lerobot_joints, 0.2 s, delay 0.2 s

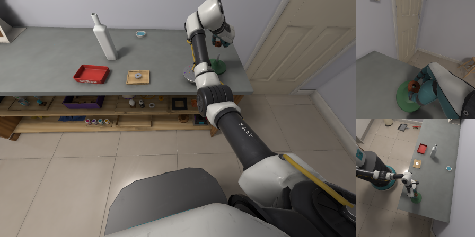R joints 71 3 52 -39 -89 95, 721 -383 156, 46 -8 -88, -12 -99 3, 18, tips 15 23 124, 15 68 125, 6 45 63, -10 43 56, -22 42 51. Torso joints 216. Base. Camera 141 -21 512, 48 -15 -87, -23 -97 4
{"j1.pos": 70.7, "j2.pos": 3.4, "j3.pos": 52.2, "j4.pos": -39.0, "j5.pos": -88.8, "j6.pos": 95.3, "grip.pos": 19, "thumb_x.pos": 15.5, "thumb_y.pos": 23.4, "thumb_z.pos": 124.1, "index_x.pos": 14.6, "index_y.pos": 68.4, "index_z.pos": 124.9, "middle_x.pos": 6.4, "middle_y.pos": 44.8, "middle_z.pos": 62.7, "ring_x.pos": -10.2, "ring_y.pos": 43.4, "ring_z.pos": 55.8, "little_x.pos": -21.8, "little_y.pos": 41.9, "little_z.pos": 51.0, "t1.pos": 216.3, "forward.pos": 0.0, "left.pos": 0.0, "turn_left.pos": 0.0}

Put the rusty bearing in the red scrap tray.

{"j1.pos": 71.1, "j2.pos": 3.1, "j3.pos": 51.9, "j4.pos": -39.4, "j5.pos": -89.2, "j6.pos": 95.2, "grip.pos": 3, "thumb_x.pos": 16.5, "thumb_y.pos": 42.4, "thumb_z.pos": 119.1, "index_x.pos": 17.5, "index_y.pos": 49.7, "index_z.pos": 119.2, "middle_x.pos": 6.4, "middle_y.pos": 44.6, "middle_z.pos": 62.8, "ring_x.pos": -10.3, "ring_y.pos": 43.7, "ring_z.pos": 55.6, "little_x.pos": -21.2, "little_y.pos": 41.2, "little_z.pos": 51.2, "t1.pos": 216.3, "forward.pos": 0.0, "left.pos": 0.1, "turn_left.pos": 0.0}
